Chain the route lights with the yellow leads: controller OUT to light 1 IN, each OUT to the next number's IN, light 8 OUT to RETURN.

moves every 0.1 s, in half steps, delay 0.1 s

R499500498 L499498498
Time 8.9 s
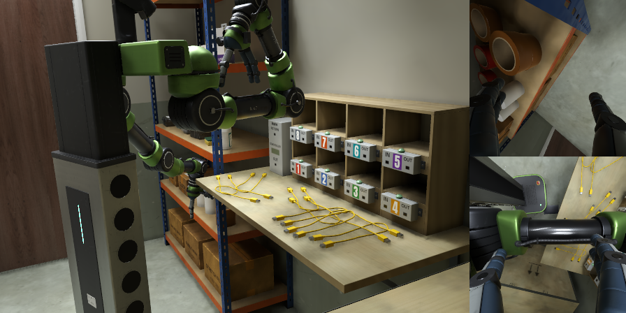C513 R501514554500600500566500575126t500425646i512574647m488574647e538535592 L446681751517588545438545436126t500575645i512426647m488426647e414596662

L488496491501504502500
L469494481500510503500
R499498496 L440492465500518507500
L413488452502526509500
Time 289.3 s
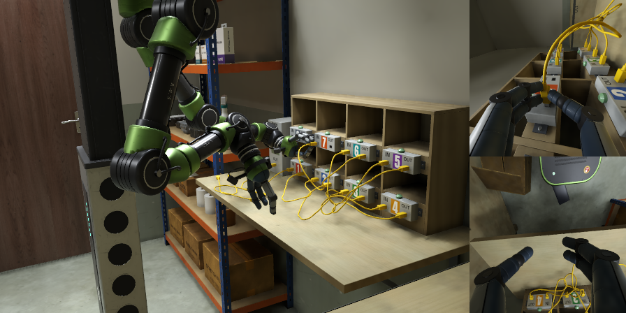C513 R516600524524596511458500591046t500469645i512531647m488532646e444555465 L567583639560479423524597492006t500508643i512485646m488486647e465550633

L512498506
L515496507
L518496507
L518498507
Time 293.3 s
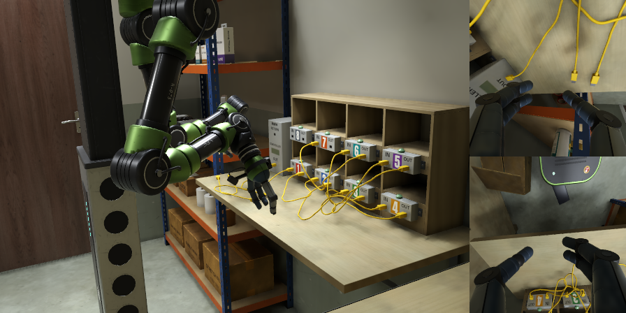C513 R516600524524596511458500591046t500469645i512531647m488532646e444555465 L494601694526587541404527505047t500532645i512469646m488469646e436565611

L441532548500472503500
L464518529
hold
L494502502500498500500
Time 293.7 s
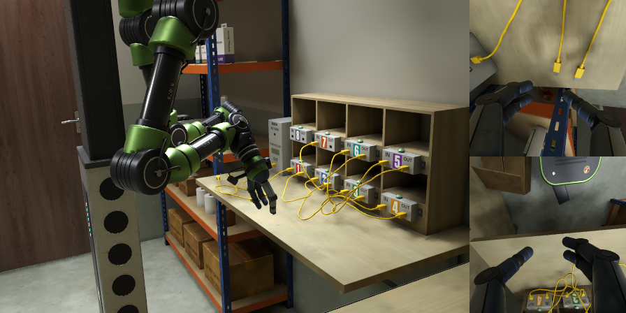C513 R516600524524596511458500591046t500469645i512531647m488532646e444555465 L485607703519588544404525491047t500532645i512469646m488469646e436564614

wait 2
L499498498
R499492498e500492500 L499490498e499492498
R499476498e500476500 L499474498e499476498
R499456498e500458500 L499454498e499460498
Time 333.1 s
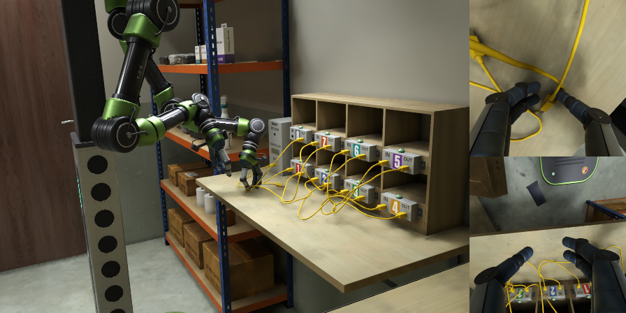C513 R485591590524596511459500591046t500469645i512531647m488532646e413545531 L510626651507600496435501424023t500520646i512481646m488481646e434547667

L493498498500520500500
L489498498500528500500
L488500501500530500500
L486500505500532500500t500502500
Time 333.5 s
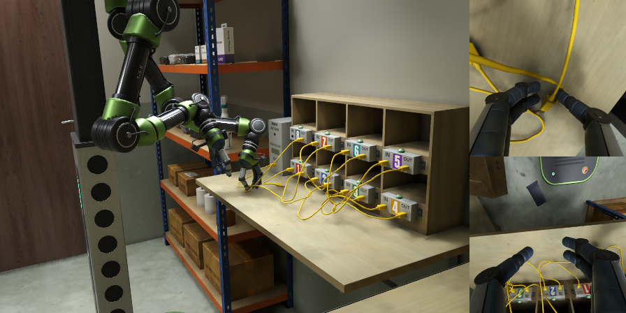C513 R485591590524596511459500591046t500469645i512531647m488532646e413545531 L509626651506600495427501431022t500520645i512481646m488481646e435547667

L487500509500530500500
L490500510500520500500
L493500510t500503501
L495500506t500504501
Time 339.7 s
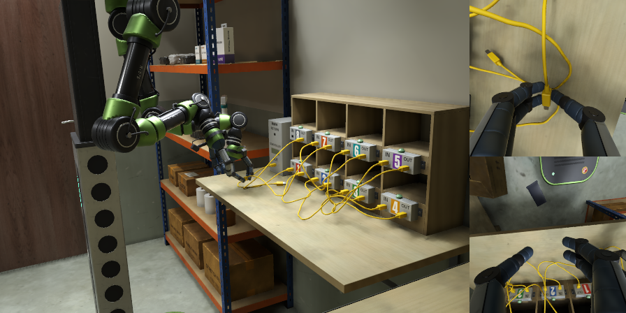C513 R485591590524596511459500591046t500469645i512531647m488532646e413545531 L503618661538592494418531451007t500511644i512487646m488488646e413554668

L543380518525552457500
L564400523539564469500
L569430523548562460500
L564450523542556446500
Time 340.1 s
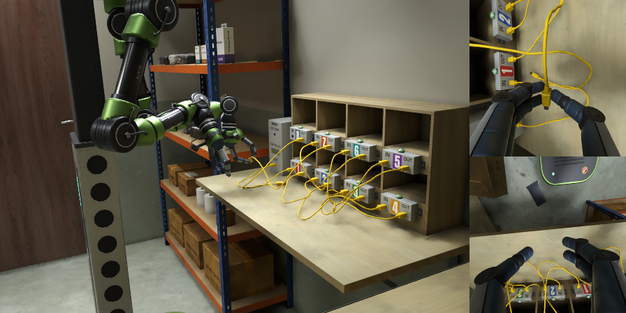C513 R485591590524596511459500591046t500469645i512531647m488532646e413545532 L509601663558581491420555477007t500511644i512487646m488488646e405556668

L558456525526560441500
L562452527510570446500
L561454529491572444500
L559464529475566439500
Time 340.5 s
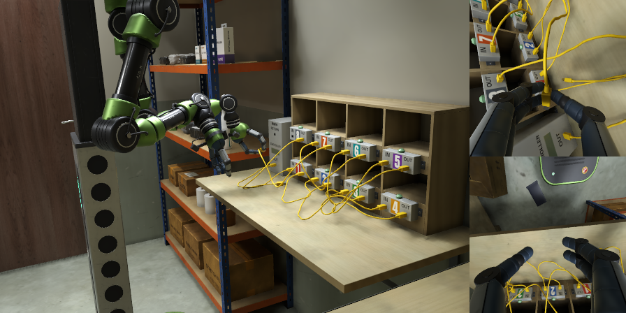C513 R485591590524596511459500591046t500469645i512531647m488532646e413545531 L523590667576559475444581519006t500511644i512487646m488488646e404556668

L555472527463556430500
L552476526457548428500
L555478527455542429500
L558480532457536438500
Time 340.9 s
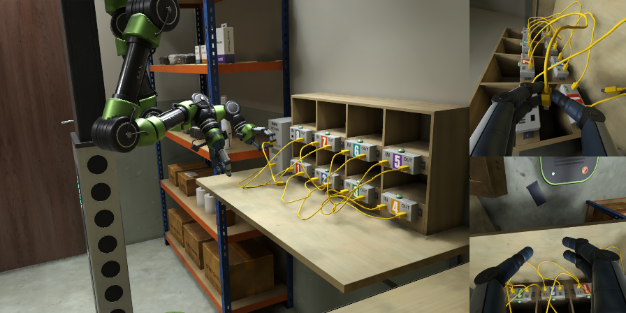C513 R485591590524596511459500591046t500469645i512531647m488532646e413545531 L533585670577519439485598512006t500511644i512487646m488488646e409555673

L559486533467524455500
L555490531477514472500
L537496520
hold
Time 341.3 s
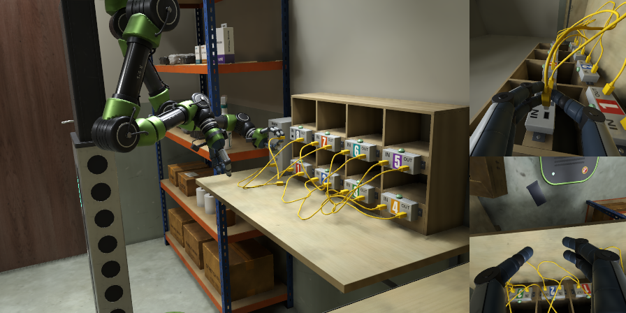C513 R485591590524596511459500591046t500469645i512531647m488532646e413545531 L543582675568487428511599493006t500511644i512487646m488488646e425550682

hold
hold
hold
hold
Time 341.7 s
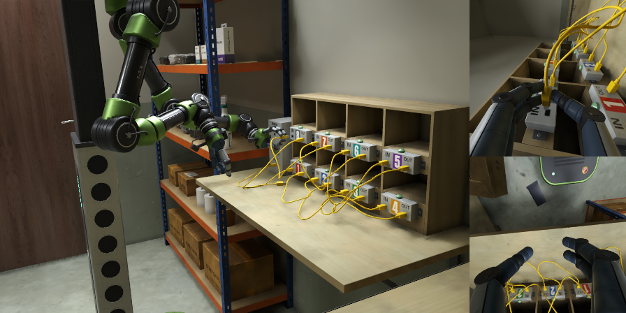C513 R485591590524596511459500591046t500469645i512531647m488532646e413545531 L544582676568486428512599492006t500511644i512487646m488488646e428548683

hold
hold
hold
hold
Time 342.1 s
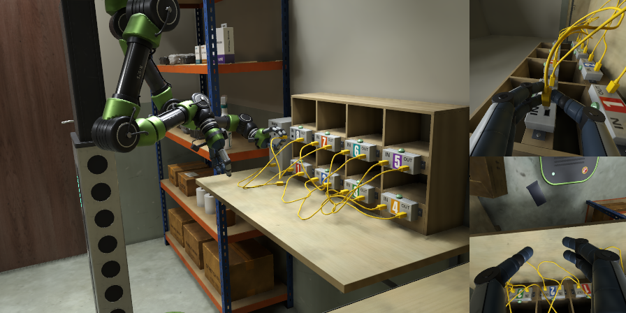C513 R485591590524596511459500591046t500469645i512531647m488532646e413545531 L544582676568486428512599492006t500511644i512487646m488488646e428548683

hold
hold
hold
L497498500
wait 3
L505500504498500497500
L512500506496500495500
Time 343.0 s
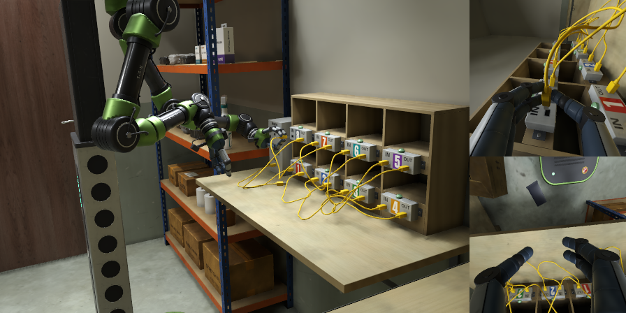C513 R485591590524596511459500591046t500469645i512531647m488532646e413545531 L544582676568486428512599492006t500511644i512487646m488488646e428549683

L517500510
L517500510
L516498508
L515498507
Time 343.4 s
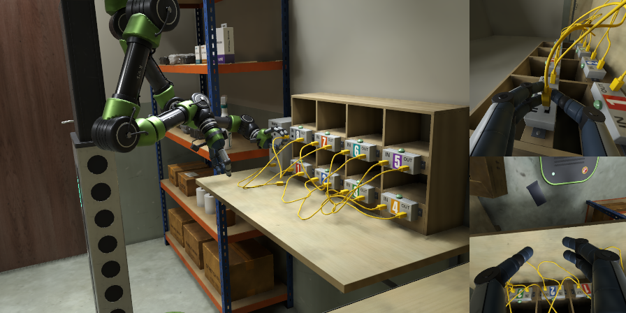C513 R485591590524596511459500591046t500469645i512531647m488532646e413545531 L547582677568484428514599490006t500511644i512487646m488488646e432547685

L511496504
L508498504
hold
hold
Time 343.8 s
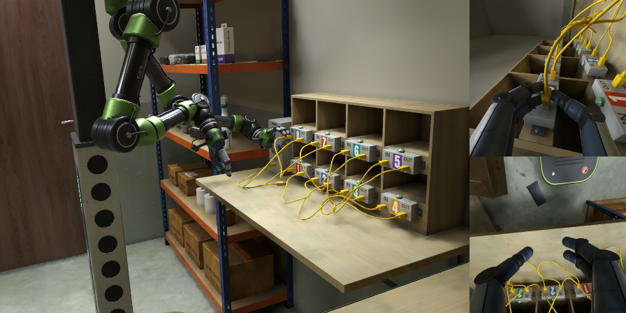C513 R485591590524596511459500591046t500469645i512531647m488532646e413545531 L549582678568484428513599490006t500511644i512487646m488488646e434545686

hold
L505498504
L509498506
L513496508
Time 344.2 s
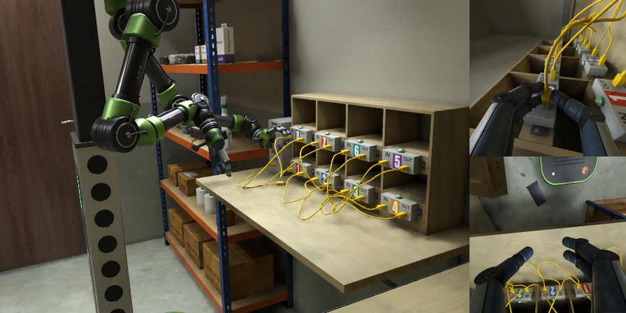C513 R485591590524596511459500591046t500469645i512531647m488532646e413545531 L549582678567484428513599490006t500511644i512487646m488488646e435545686

L516498508
L516496508
L518496511
L517496510
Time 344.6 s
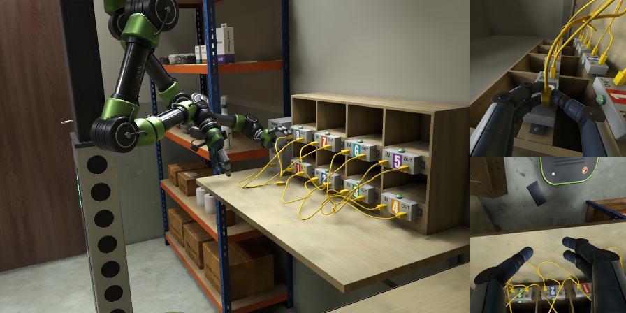C513 R485591590524596511459500591046t500469645i512531647m488532646e413545531 L551582679567484428513599491006t500511644i512487646m488488646e438543688

hold
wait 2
Rt500504501i500495500m500495501 L502496503t500486493i500512495m500512495
L496496498t500499500i500501500m500501500
Rt500505500i500495500m500495500 L494496499t500501500i500499500m500499500
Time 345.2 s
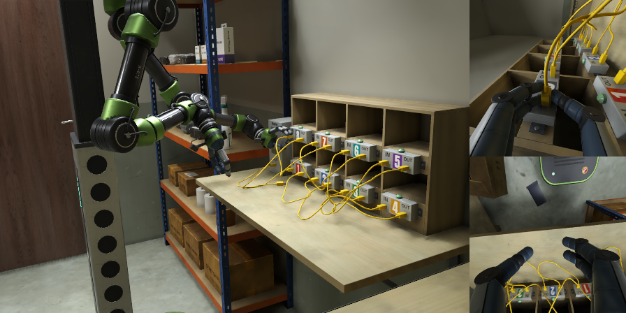C513 R485591590524596511459500591044t500469645i512530647m488531647e413545531 L551582679567484428514599491007t500511644i512487646m488488646e439542688

Rt500505500i500495500m500494500 L494498499497500500500t500502500i500497500m500497500
Rt500508497i500494498m500493498 L494498499t500503500i500497500m500496500
Rt500502500i500498500m500497500 L490498500t500508500i500492500m500491500
L482498506t500517501i500485500m500482500
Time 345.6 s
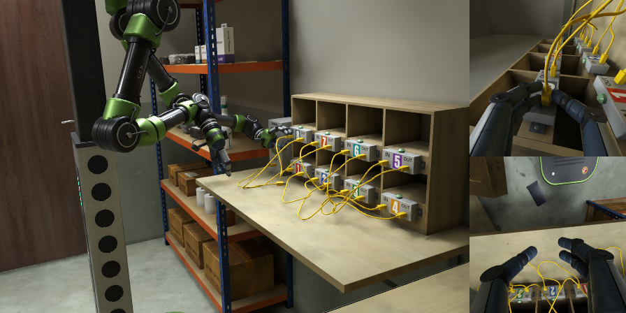C513 R486591590524596511459500591030t500476645i512523646m488524647e413545531 L551582679568483428514599490013t500514644i512484647m488485647e437544687

L475498513m500486500
L468496521
L462492523
L460476520t500502500
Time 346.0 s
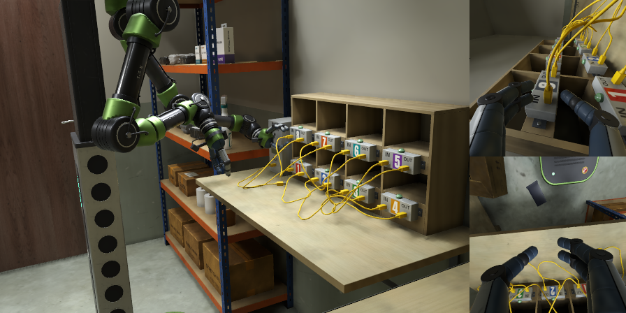C513 R485591590524596511459500591030t500476646i512523647m488523647e413545531 L548582681568483428514599490043t500530645i512470647m488470647e434545687

L461460511
L459452495503500500500
R498500501 L453456480505500504500
R503500510502498499500 L431460471518500514500
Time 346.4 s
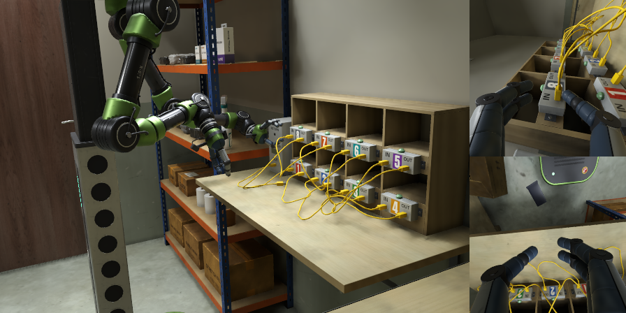C513 R485591590524596511459500591030t500476646i512523647m488523647e413545531 L541577684568484428513599490046t500532645i512469647m488469647e427549686

R507500520500496497500 L407466469531500525500
R511498532500494497500 L389478477550500538500
R514498539502494496500 L382492488563500545500
R517498547502492496500 L382504498571498549500
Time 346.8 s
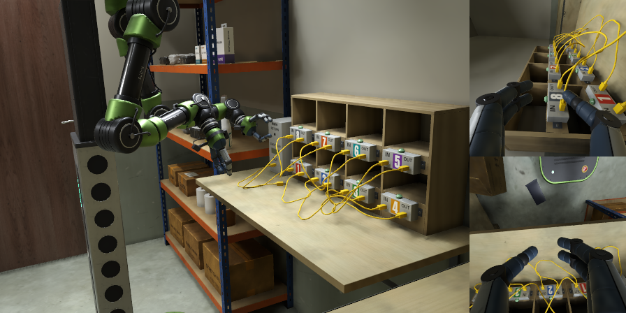C513 R486591593525596512457500590030t500476646i512523647m488523647e415546533 L527572679569504427501600506046t500532645i512469647m488469647e413554678

R520500555504490495500 L384512504574496547500
R525498561504490495500 L383518507578496542500
R526498565504490495500 L382520505582494537500
R525498568504488495500 L381522503584492530500
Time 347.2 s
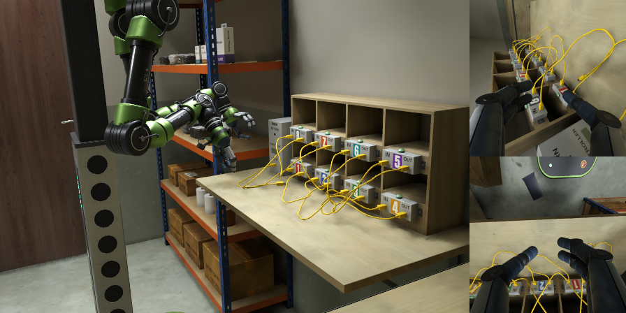C513 R490591602527595514452500588030t500476646i512523647m488523647e420550538 L507574680563551442475584547046t500532645i512469647m488469647e401556671

R525500568504488495500 L380524502588488525500
R525498571504488495500 L381524503588484522500
R527498570504488495500 L382524502585484522500
R527498570505488494500 L382524505574486520500
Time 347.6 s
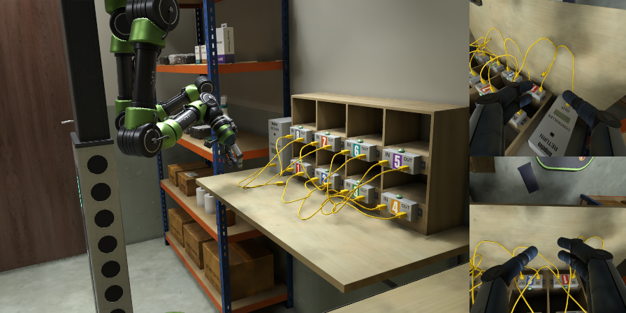C513 R495591614528594518447500585030t500476646i512523647m488523647e427553546 L487579682555581480459546579046t500532645i512469647m488469647e384556666

R527500567505488494500 L376528507557492520500
R525500564504488495500 L368530510535500521500
R523498558504490495500 L365532512518508524500
R518498551504492495500 L368530513505512526500
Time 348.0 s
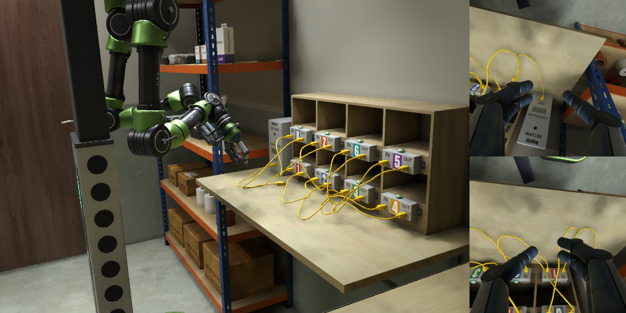C513 R500591625530593522441500581030t500476646i512523647m488523647e432555554 L466584684545588516451510587046t500532645i512469647m488469647e366552672

R516498543504494495500 L379528512497512527500
R513498535503494498500 L403522507491510529500
R511498529502494499500 L431514504490508527500
R509500518502496499500 L461508501493504520500
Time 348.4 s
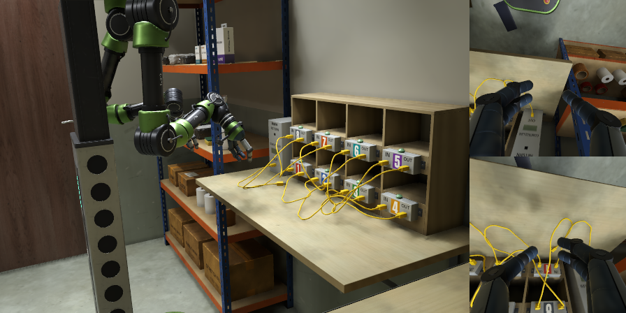C513 R504591634531592525437500578030t500476646i512523647m488523647e435556559 L445589687532594514456502590046t500532645i512469647m488469647e349545673

L483502500497502512500
L497500500
hold
hold
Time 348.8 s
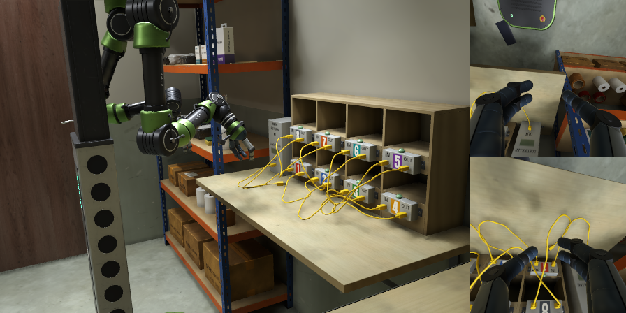C513 R505591636531591526436500577030t500476646i512523647m488523647e436556561 L439590687524597510458501591046t500532645i512469647m488469647e348545671

L499500498
hold
hold
R500498497 L502502499
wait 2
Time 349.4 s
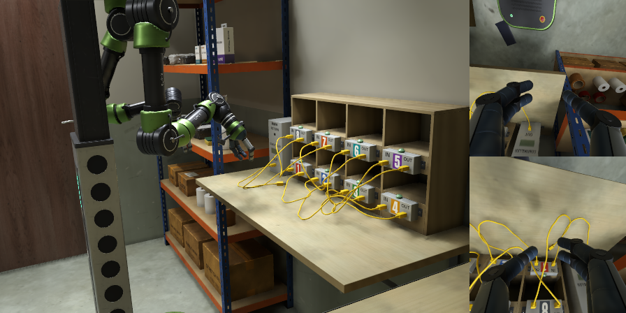C513 R505591636531591526436500577030t500476646i512523647m488523647e436556561 L440590687523597510458501591046t500532645i512469647m488469647e348545671

hold
R499502498 L499500498
R499510498e500510500 L499510498e498510501
R499526498e500528500 L499526498e498526501
R499544498e500544500 L499546498e498542501
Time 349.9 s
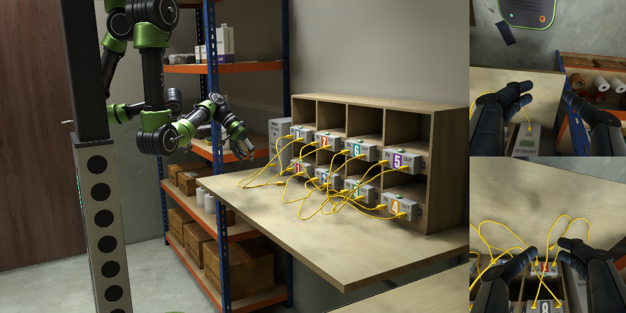C513 R505591636531591526436500577030t500476646i512523647m488523647e436556561 L440591687523597510458501591046t500532645i512469647m488469647e349545671

R500556500e500552500 L499556498e498550501
R500558500e500552500 L499558498e500552500
R500548500e500552500 L499548498e500552500
R499530498e501540502 L499530498e500540500
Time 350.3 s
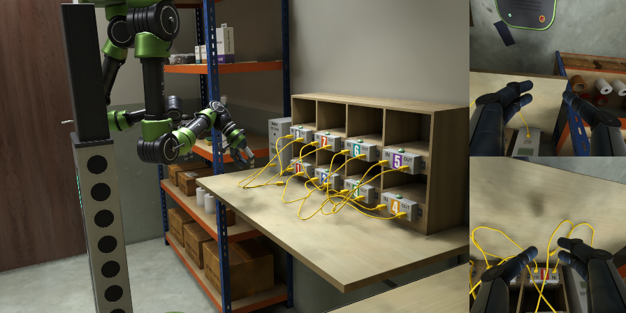C513 R505600636531591526436500577030t500476646i512523647m488523647e436564561 L440600687523597510458501591046t500532645i512469647m488469647e348553671

hold
hold
hold
hold
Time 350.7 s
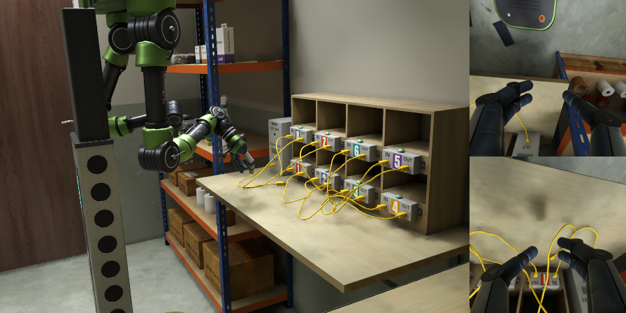C513 R505604636531591526436500577030t500476646i512523647m488523647e436569561 L440603687523597510458501591046t500532645i512469647m488469647e348558671

R500504517 L500500500
R501510539500502500500
R503514568
R505520588498506501500
